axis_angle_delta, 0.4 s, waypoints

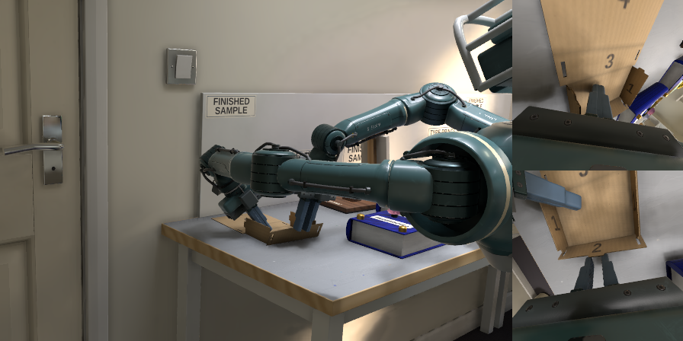R 458 123 46, 15 16 -98, -8 -98 -17, 16. L 564 139 16, -31 -54 -79, -18 -78 60, 0. Base. Camera -401 1024 404, 74 -65 -19, -65 -76 5

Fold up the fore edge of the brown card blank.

right position: 2.2 -0.2 -0.7; rotation: -0.94 -0.22 -0.27 2.5; gripper: 1.6
left position: -0.3 0.3 -2.1; rotation: 0.94 0.33 0.05 2.7; gripper: 0.0
base: -0.1 0.0 0.0
